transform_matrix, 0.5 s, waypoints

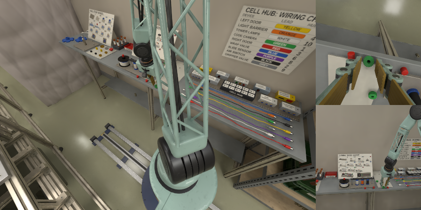R 429 -383 44, 3 -34 -94, 99 10 0, 36. Base. Camera 25 148 612, 37 -51 -77, -81 -59 0
matrix: -0.096 0.995 0.033 0.429 0.934 0.101 -0.342 -0.383 -0.343 -0.002 -0.939 0.044; gripper: 0.036
base: 0.000 0.000 0.000

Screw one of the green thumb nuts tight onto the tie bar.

matrix: -0.095 0.995 0.035 0.429 0.936 0.101 -0.336 -0.384 -0.338 0.001 -0.941 0.031
